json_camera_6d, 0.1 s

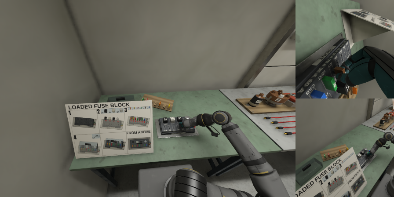R 225 165 619, -7 30 95, -99 8 -10, 3, tips 13 32 104, 16 48 105, 4 47 105. Base. Camera 596, 0 -76 -65
{"arm": {"position": [0.225, 0.165, 0.619], "rotation": [0.109, 0.951, -0.288, -0.992, 0.084, -0.095], "gripper": 0.003, "thumb": [0.013, 0.032, 0.104], "index": [0.016, 0.048, 0.105], "middle": [0.004, 0.047, 0.105]}, "base": [0.000, 0.000, 0.000]}

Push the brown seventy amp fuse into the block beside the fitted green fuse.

{"arm": {"position": [0.225, 0.165, 0.619], "rotation": [0.109, 0.951, -0.288, -0.992, 0.084, -0.095], "gripper": 0.000, "thumb": [0.018, 0.066, 0.084], "index": [0.016, 0.025, 0.093], "middle": [0.005, 0.035, 0.098]}, "base": [0.000, 0.000, 0.000]}
